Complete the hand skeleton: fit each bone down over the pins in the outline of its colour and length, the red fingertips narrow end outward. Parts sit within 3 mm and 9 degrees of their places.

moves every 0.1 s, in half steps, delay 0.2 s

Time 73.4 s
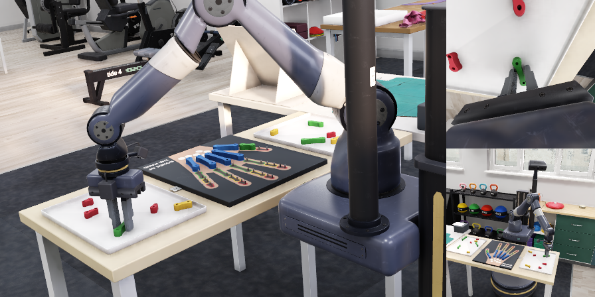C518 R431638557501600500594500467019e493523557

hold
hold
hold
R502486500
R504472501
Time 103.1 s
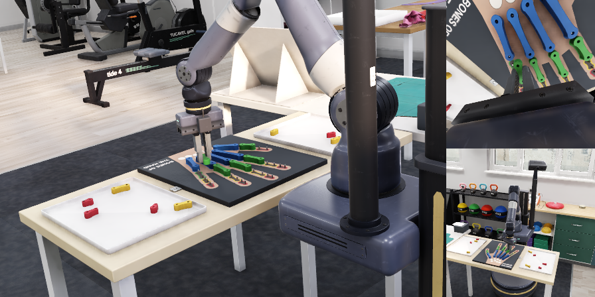C518 R473630623500600500594500533010e519509590

R500506498
hold
hold
hold
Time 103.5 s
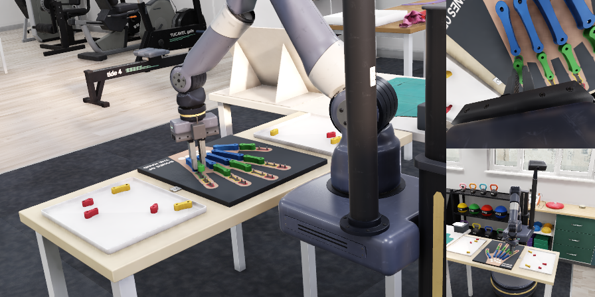C518 R471632622501600500594499533010e517510590

hold
hold
R504498503
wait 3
R502504500500502502500
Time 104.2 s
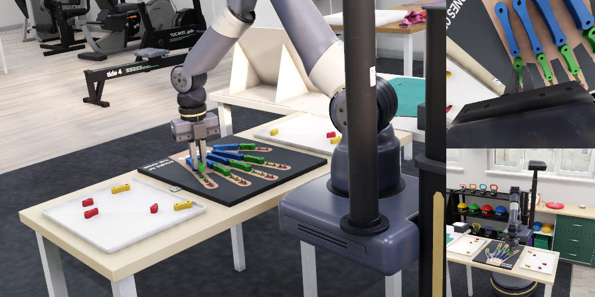C518 R472631622501600500594499533010e517510590

R502510500
R502514498500502500500
R502514498
R502514500
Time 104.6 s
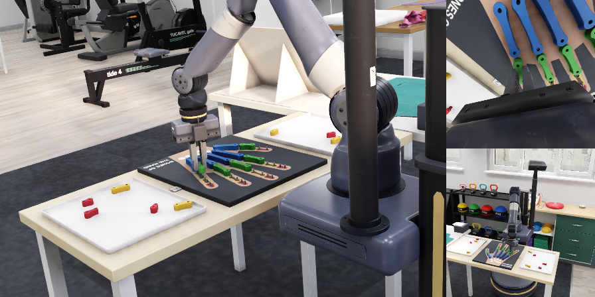C518 R472633622500600500595500532010e516511590

R502512500
R502508500
hold
hold
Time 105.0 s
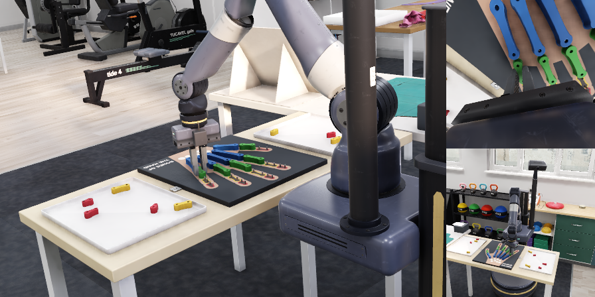C518 R472636622500600500595500532010e515512591

R502500500500500500510
R502500500500500500507
R502498500
hold
